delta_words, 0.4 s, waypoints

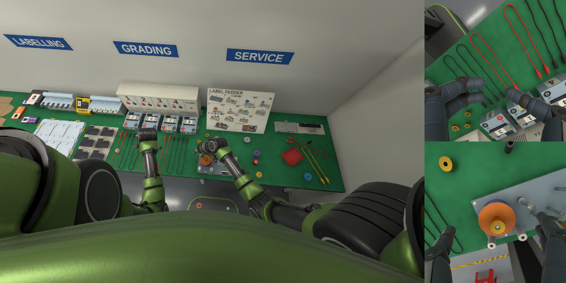R -42 915 324, -1 100 -1, 95 0 -32, 126, tips 0 -75 145, 12 74 147, -12 74 147. L -338 843 367, 0 100 0, -70 0 72, 28, tips 0 23 129, 12 -22 131, -12 -22 130. Base. Camera 1010, 0 91 42, 100 0 0

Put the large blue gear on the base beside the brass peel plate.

R right 0t500501500i500500500m500500500 L tipaway 0 open 1t500500500i500500500m500501500 B508500501
